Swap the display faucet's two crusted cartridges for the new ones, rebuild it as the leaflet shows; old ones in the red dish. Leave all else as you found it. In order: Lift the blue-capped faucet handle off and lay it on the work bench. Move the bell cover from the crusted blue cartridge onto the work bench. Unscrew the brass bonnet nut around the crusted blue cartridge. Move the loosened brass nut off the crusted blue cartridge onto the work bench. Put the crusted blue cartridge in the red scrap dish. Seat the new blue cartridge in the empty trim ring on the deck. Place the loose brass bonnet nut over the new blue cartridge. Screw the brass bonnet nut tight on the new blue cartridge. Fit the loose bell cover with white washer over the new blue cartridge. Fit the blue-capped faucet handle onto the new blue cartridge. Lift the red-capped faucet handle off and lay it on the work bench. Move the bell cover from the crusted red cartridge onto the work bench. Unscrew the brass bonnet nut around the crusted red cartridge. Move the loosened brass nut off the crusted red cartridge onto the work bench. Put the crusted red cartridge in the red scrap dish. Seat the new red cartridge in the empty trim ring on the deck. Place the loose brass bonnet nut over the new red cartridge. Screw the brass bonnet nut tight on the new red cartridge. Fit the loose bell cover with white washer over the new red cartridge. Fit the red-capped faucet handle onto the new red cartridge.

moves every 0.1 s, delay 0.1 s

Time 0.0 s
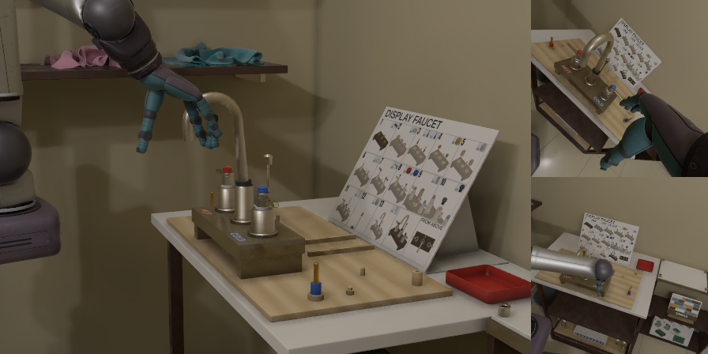C511 R464546576500600500584500554096t515488623i521606624m504606625r487607622l472604602e380470614

hold
R499497500
R499490500e500491500
R500480500e500482500
R500472500e500474500
R500470500e500472500
R500472500e500472500
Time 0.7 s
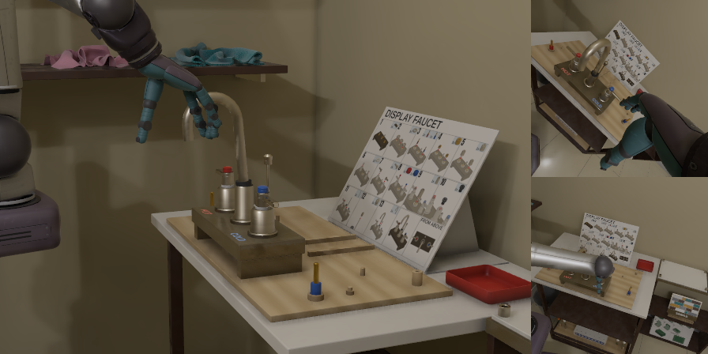C511 R464540576500600500584500554096t515488623i521606624m504606625r487607622l472604602e380463614

R500479500e501475499
hold
hold
R499499500
hold
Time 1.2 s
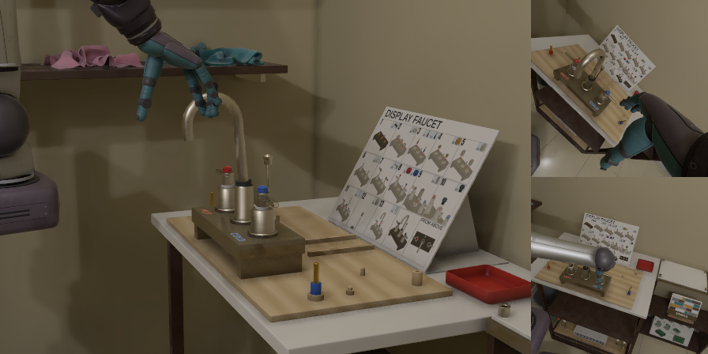C511 R464533576500600500584500554096t515488623i521606624m504606625r487607622l472604602e380457614

hold
hold
hold
B502495500
B508483500
B514467500
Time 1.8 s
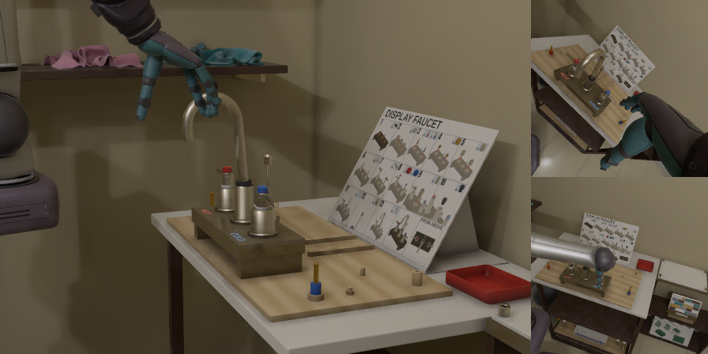C511 R464533576500600500584500554096t515488623i521606624m504606625r487607622l472604602e382457613

B520455500
B522450500
B522451500
B518459500
B512472500
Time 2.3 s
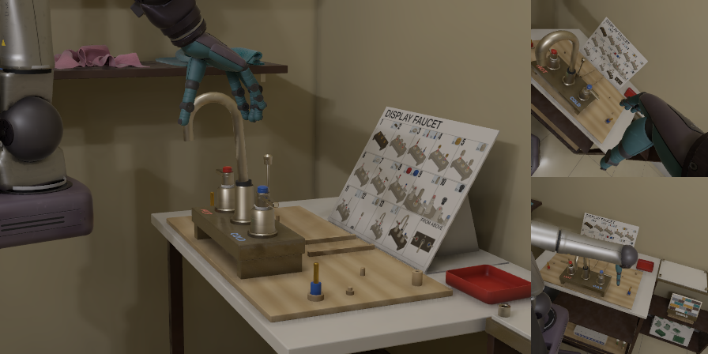C511 R487533561500600500584500554096t515488623i521606624m504606625r487607622l472604602e404457598

B505488500
hold
hold
hold
hold
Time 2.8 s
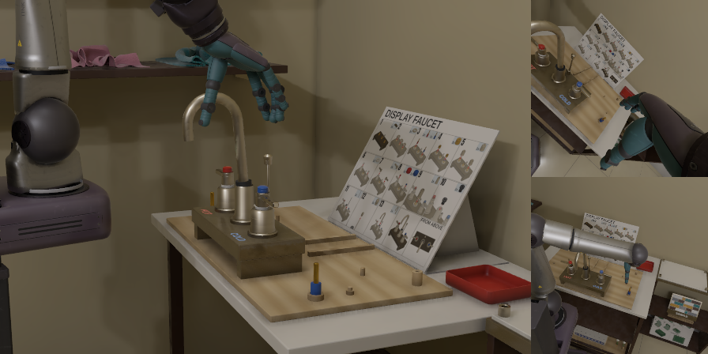C511 R490533559500600500584500554096t515488623i521606624m504606625r487607622l472604602e407457597

hold
hold
hold
hold
Rr500499500
Ri501500500m501500500r500482501l500495503
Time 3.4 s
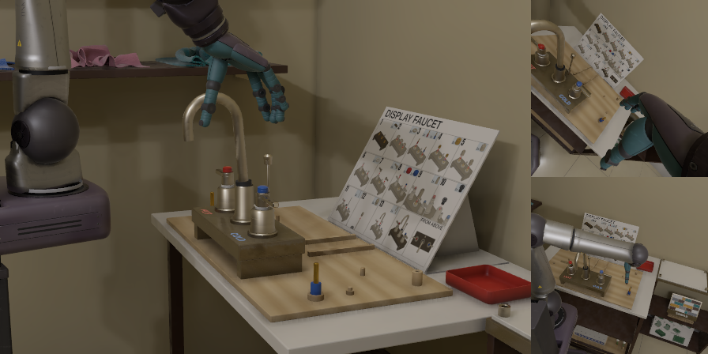C511 R491533558500600500584500554096t515488623i521606624m504606625r487606622l472604602e407457597

Ri502500500r501452490l503467506
Ri502500500m502500500r502439461l507440489
Rr502458450l507444459
Rl502473455
Rr501498482l501496474
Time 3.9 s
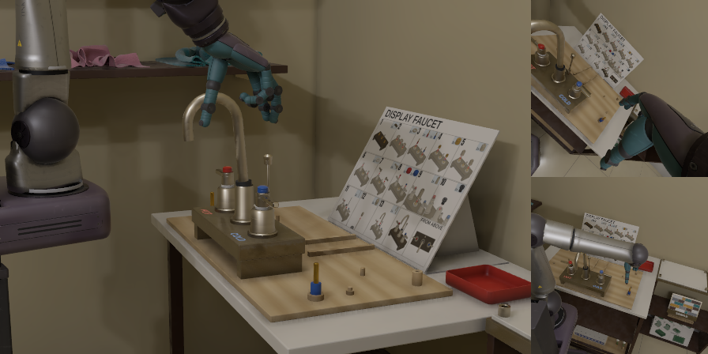C511 R491533558500600500584500554096t515488623i523606624m506606625r490540573l478538566e407457597

hold
R500500501t500504501i500494501m500495500r500500495l501500496
R501501506t500512501i500485501m500488500
R503502515500499500500t500512501i501486501m500488500
R505507529500496500500t500513500i501489500m500488500
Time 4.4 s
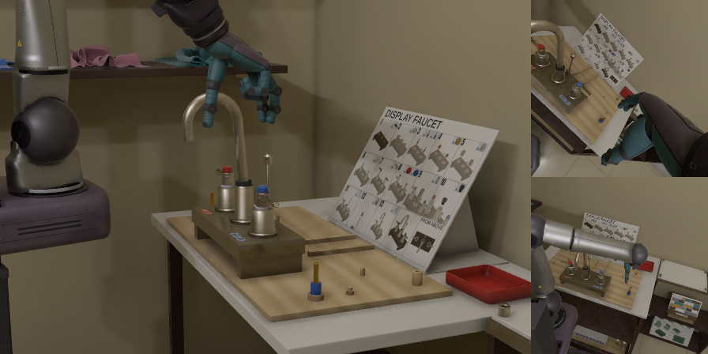C511 R491533560500600500584500555080t515498624i523592626m506596625r490540566l479539560e406457597

R508512542500492500500t500512500i500489500m500488500
R510520552500490500500t500513500i500489500m500488500
R511525556500488500500t500506500i500500499
R511530557500487500500t500511499i500497499m500496499r500500499l500500498
R511532556500487500500t500502500i500496500m500497500r500500501l500500499
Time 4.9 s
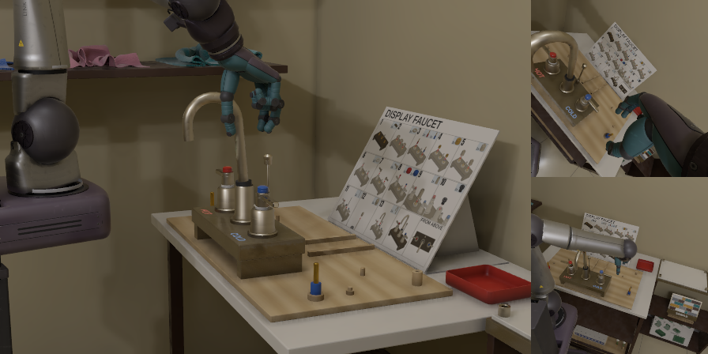C511 R495542580500600500575501566053t515514624i524582625m506581625r490540566l479539560e405457598

R510535554500487500500t500501500i500498500r500500501
R510538552500487500500t501516497i499491499m500490498r500500499l500501499
R509540548501488499500t500501500i500499500m500498500r500500499l500500501
R508541544501490499500r500501500l500500501
R506536533r500500501
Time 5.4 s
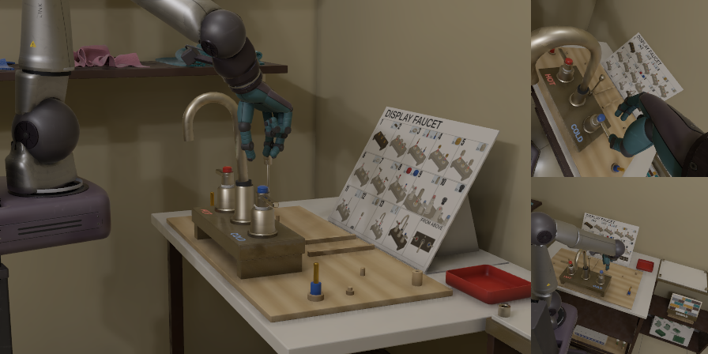C511 R500559603500600500561500579043t515518624i524577625m506577625r490540566l478539560e414457594

R503528521500497500500
R501517510
hold
hold
hold
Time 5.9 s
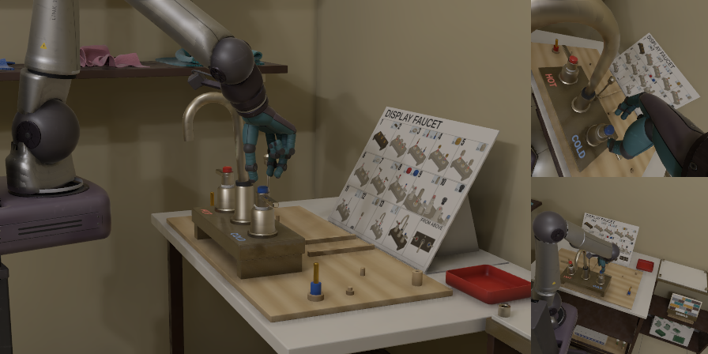C511 R501565607500600500560500580045t515517624i524577625m506577625r490540566l478539560e420458593

hold
hold
hold
R499499499
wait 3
R498507499t500506500i500495500m500495500
R498515499
R497524499t500505500i500495500m500495500
R498528500t500504500i500496500m500495500
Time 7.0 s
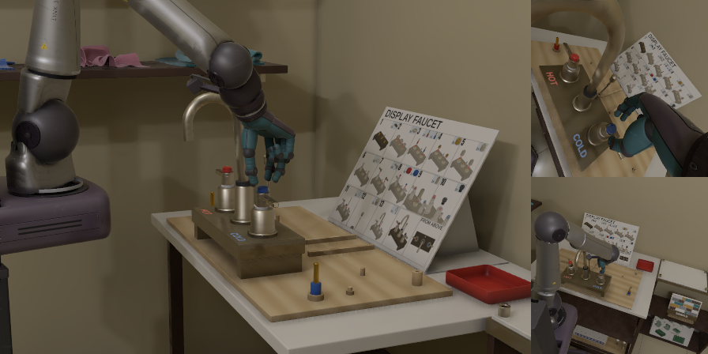C511 R500569607500600500560500580035t515522624i524572625m506572625r490540566l478539560e422459592

R499525500t500504500i500496500m500495500
R499519500i500496500m500495500
R499511500t500504500i500496500m500495500
Rt500504500i500496500m500495500
Rt500504500i500496500m500495500
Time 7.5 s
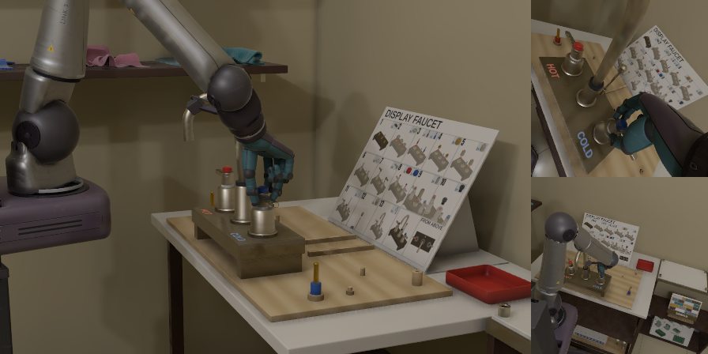C511 R500577607500600500560500580022t515528624i524565625m506564626r490540566l478539560e427460590

Rt500504500i500496500m500501500
Rt500499500i500496500m500501500
Rt500501500i500499500m500499500
Rt501511497i499496499m500493498r500500499l501500499
Rt501520494i498492497m500489496r500500497l501500497
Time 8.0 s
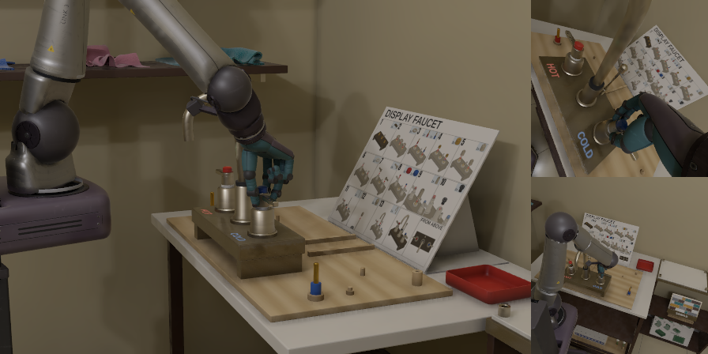C511 R500577607500600500560500580018t516530624i524563625m506563626r490540566l479539559e427460590

R500495499t501517494m500491496
R500489499t501519494i499491497m500490496r500500497l501500497
R500483500r500500497l501500497
R501480499i499491497m499489495r500500497
R508480498t502521493i498490497m499488495r500500497l500500498
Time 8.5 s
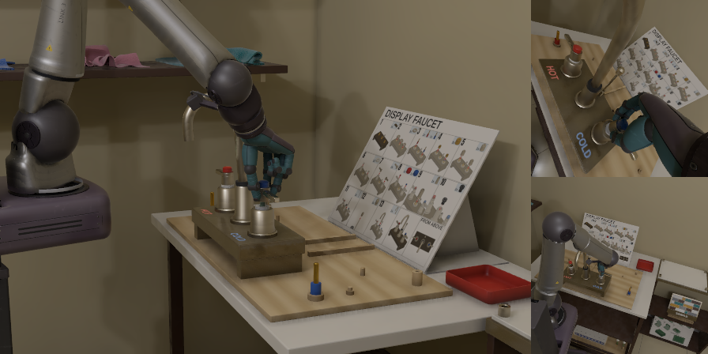C511 R500572607500600500560500580017t515531624i524562625m506563625r490540561l479539555e424459591

R519485495500500499500t502524491i498489496m499487494r500500497l500500498
R535497491t502526490i498488496m500486494l500501498
R549511488500500498500r500501498l500501498
R558523486
R561530486500500498500r500501499l500501499
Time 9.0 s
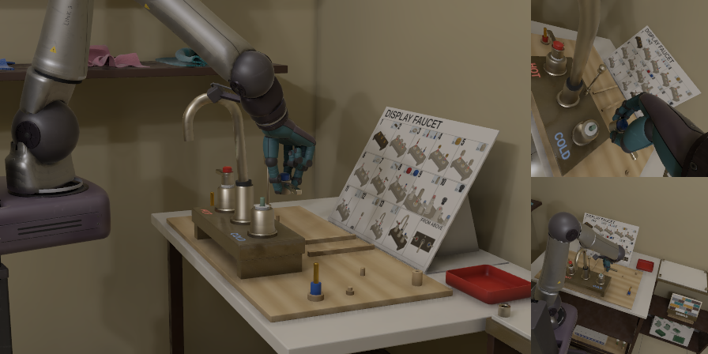C511 R515572604501600500560500580016t516531624i524562625m507563625r490540558l479540552e435463588

R559534487500500498500
R557537487r499501499l500501499
R554540488499500497500
R550541488
R538536491m499486493r500502499
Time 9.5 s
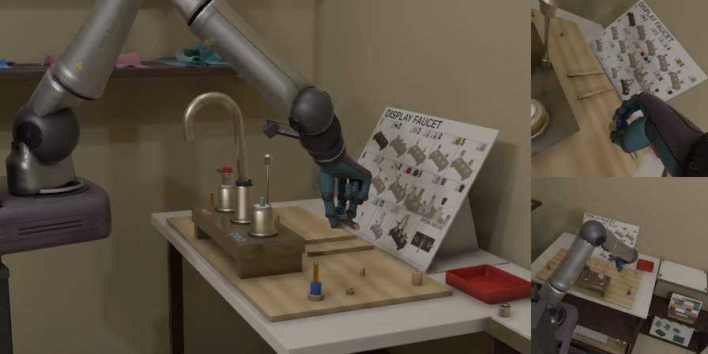C511 R541590597503600499560499580016t516531624i524562625m507563625r490542557l478541551e459478581

R524528494
R511516497
R503507499
hold
hold
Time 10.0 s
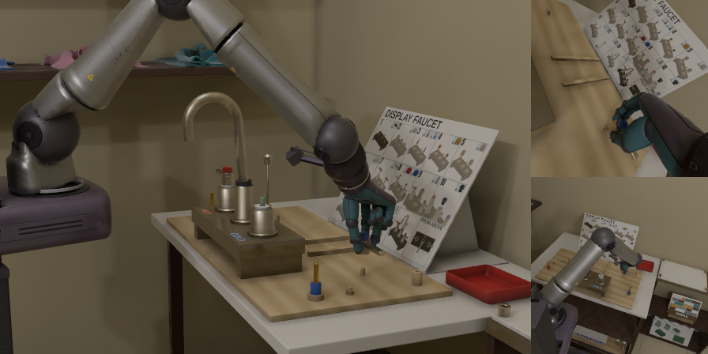C511 R546596596504600499560499580016t516531624i524562625m507563625r490543556l478541551e466484579

R499499501
hold
hold
hold
R498498501
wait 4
R499500500
R499502500
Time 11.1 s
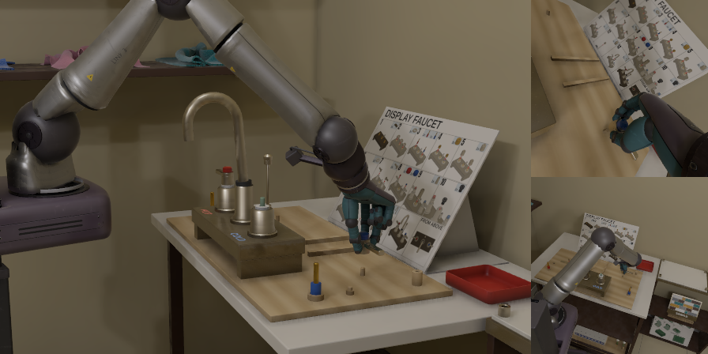C511 R546596597504600499560498580016t516531624i524562625m507563625r490543556l478541551e466484579

R499504500
R499506500
R499506500
R499507500
R499506500
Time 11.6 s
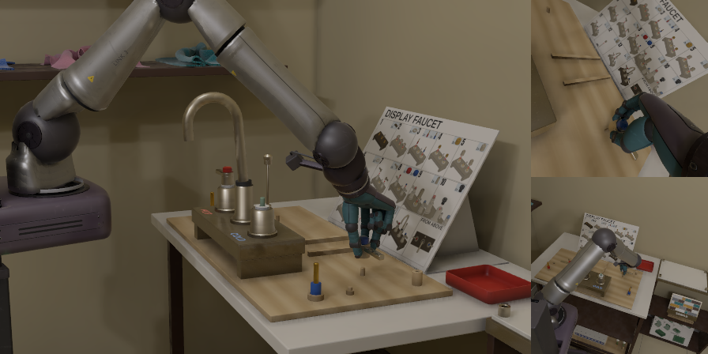C511 R546598597504600499560498580016t516531624i524562625m507563625r490543556l478541551e467486578

R499507500
R499506500
R499506500
R499506500
R499506500
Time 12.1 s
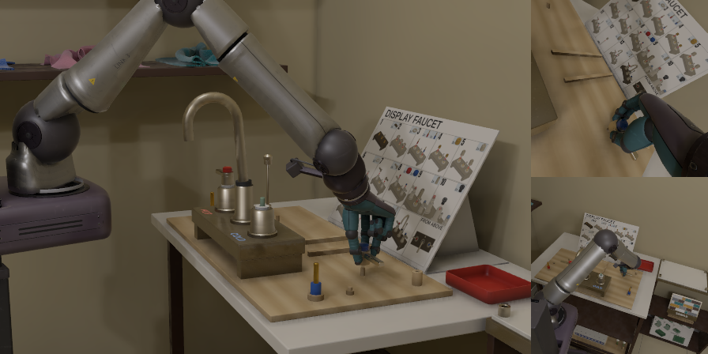C511 R546601597504600499560498580016t516531624i524562625m507563625r490543556l478541551e468487577

R498506500
R498506500
R498506500
R499506500
R499506500
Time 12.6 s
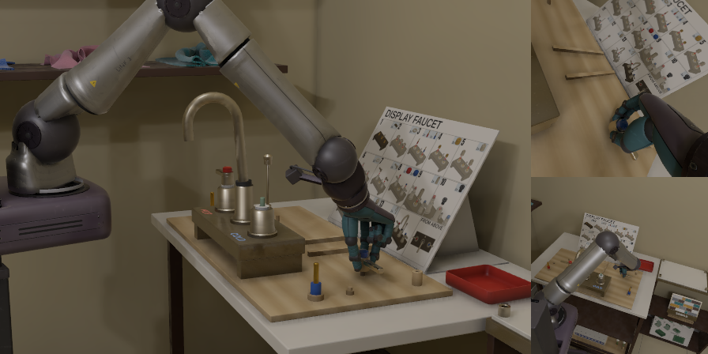C511 R546605597504600499560498580016t516531624i524562625m507563625r490543556l478541551e469489576

R499506500
R499505500
hold
hold
hold
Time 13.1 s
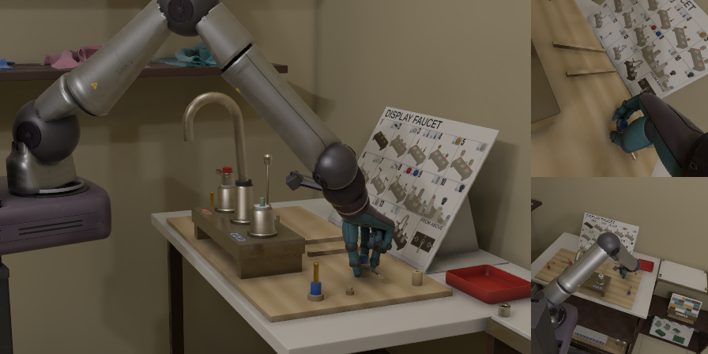C511 R546607597504600499560498580016t516531624i524562625m507563625r490543556l478541551e470490576

Rt502520493i498492497m499489495
Rt501507498i499497499m500496498
Rt500499500i500501500m500501500
Rt500497500i500503500m500503500
Rt500495500i500505500m500505500
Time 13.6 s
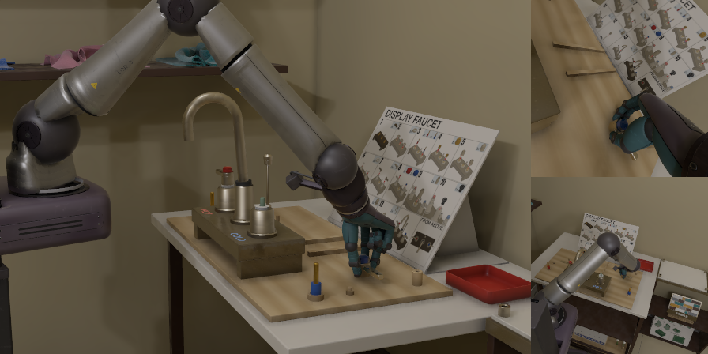C511 R546607597504600499560498580021t516528624i524564625m507565625r490543556l478541551e470490576

Rt500483500i500517500m500517500r500498504l500500503
Rt500478500i500522500m500522500r500499503l500499503
Rt500483500i500517500m500516500r500498506l501498506
Rr500499504l500499504
Rr500500504l500500503
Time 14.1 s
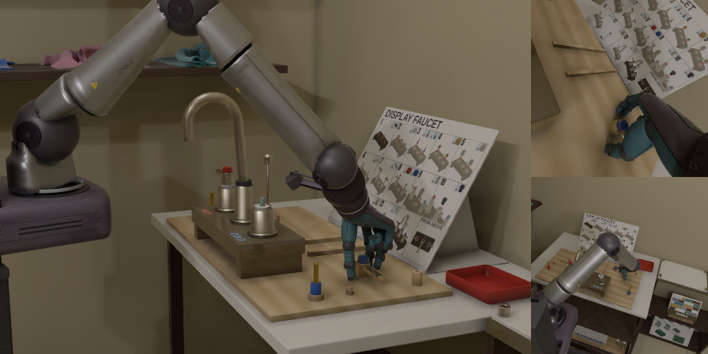C511 R546607597504600499560498580065t516506624i524587625m507587626r490541562l478539557e470490576

Rr500500502l500500502
Rr500500502
Rr500500502
Rr500500502l501500501
R499498500r500499501
R499493500
R499485500
R498475500
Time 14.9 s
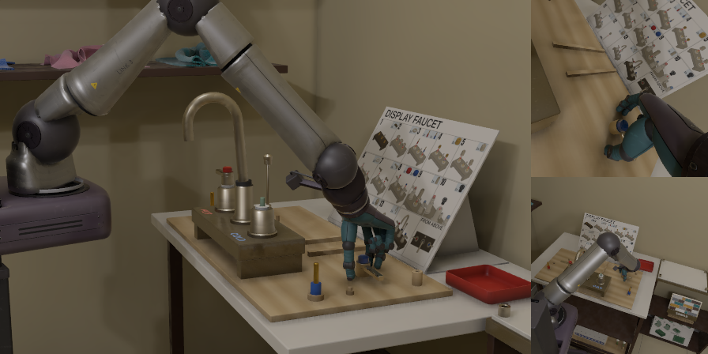C511 R546606597504600499560498580067t516506624i524587625m507587626r490540566l479539559e469489576

R497467501
R489462502
R479459505
R465458508500500501500
R454458511
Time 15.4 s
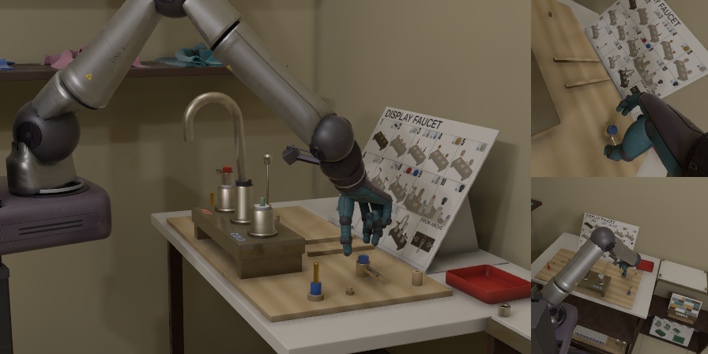C511 R542592597504600499560498580067t516506624i524587625m507587626r490540566l479539559e460479580

R447459512501500502500
R443461513501500502500
R441464513
R440467513500500502500
R440473513500500502500
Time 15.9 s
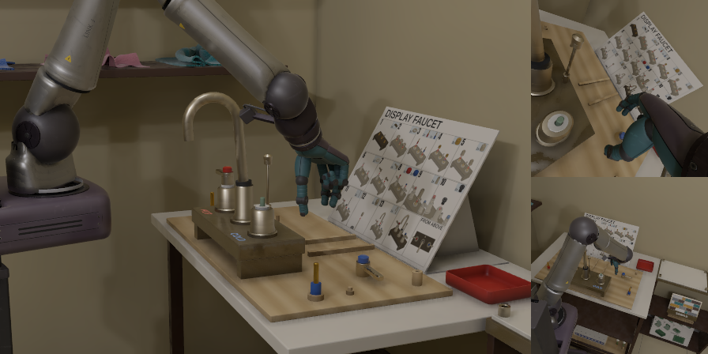C511 R518574603502600500560499580067t516506624i524587625m507587626r490540566l479539559e437464586

R443480513
R455492510501500502500
R470502506
R485506503
hold
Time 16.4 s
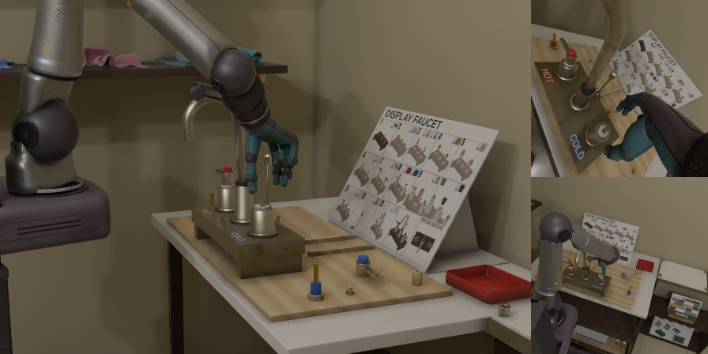C511 R501570607501600500561500580067t516506624i524587625m507587626r490540566l479539559e423459591

hold
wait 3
R499500499
R500500498
hold
hold
